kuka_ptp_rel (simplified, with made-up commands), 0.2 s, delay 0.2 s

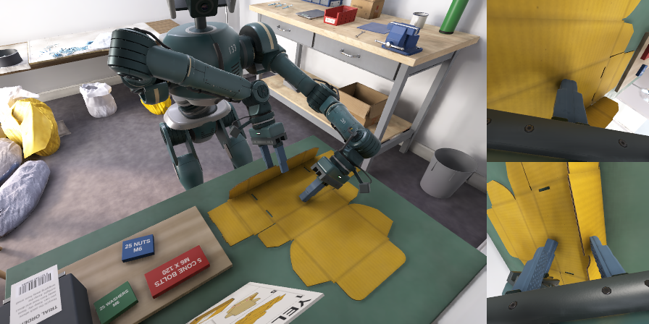R joints 122 13 -120 110 -101 61 9, 479 -17 76, 53 1 -85, -85 -1 -53, 60. L joints 68 14 -55 53 -83 85 -157, 571 17 16, -16 -68 -71, -7 -71 70, 0. Torso joints 279. Base. Camera 890 -380 580, -63 39 -67, 54 84 -1

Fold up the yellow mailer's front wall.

R: PTP_REL {A1 -1.38, A2 -0.40, A3 -0.59, A4 -1.89, A5 -0.73, A6 -0.78, A7 -0.81}
R: GRIP(59.8)
